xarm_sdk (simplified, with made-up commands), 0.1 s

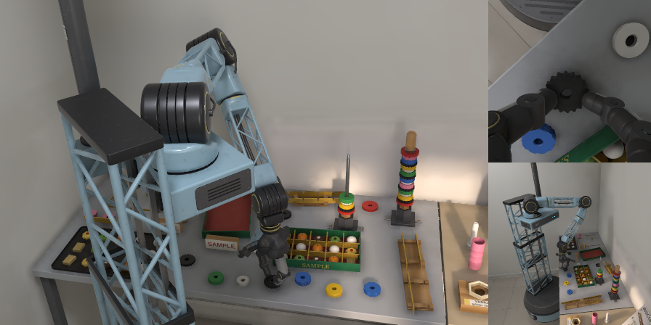R 335 72 804, 1 2 -100, -2 100 2, 27, tips 0 -26 176, 30 122 159, 0 24 178, -30 123 159. Base. Camera -409 -1048 2009, 44 74 -51, 84 -54 -6
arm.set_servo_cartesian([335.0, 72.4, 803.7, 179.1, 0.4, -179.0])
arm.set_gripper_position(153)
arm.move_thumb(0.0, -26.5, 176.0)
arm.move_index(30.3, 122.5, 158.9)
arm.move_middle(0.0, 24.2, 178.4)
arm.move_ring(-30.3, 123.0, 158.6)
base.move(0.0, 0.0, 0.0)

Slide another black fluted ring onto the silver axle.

arm.set_servo_cartesian([339.2, 74.0, 824.6, 179.0, -0.1, -180.0])
arm.set_gripper_position(68)
arm.move_thumb(0.0, -17.2, 173.1)
arm.move_index(30.3, 114.5, 164.9)
arm.move_middle(0.0, 11.4, 173.7)
arm.move_ring(-30.3, 115.7, 165.0)
